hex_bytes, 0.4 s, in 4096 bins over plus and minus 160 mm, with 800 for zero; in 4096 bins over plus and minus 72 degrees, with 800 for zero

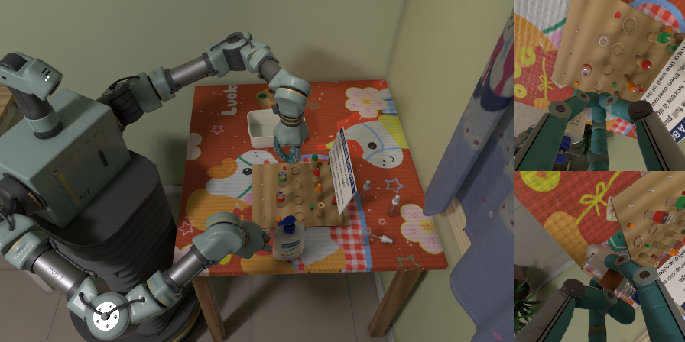R -25 977 556, 30 87 40, 77 -46 43, 29, tips 0 28 102, 18 5 151, -19 6 152. L 67 892 783, 0 100 1, 58 -1 81, 0, tips 0 6 147, 6 -4 148, -7 -4 147. Base. Camera 1102, -2 77 64, 100 3 0

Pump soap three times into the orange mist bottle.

7FC808807800800800E6080080080080080080080080080053432A76B8017F7694FFD800800800800800800800800800800800800
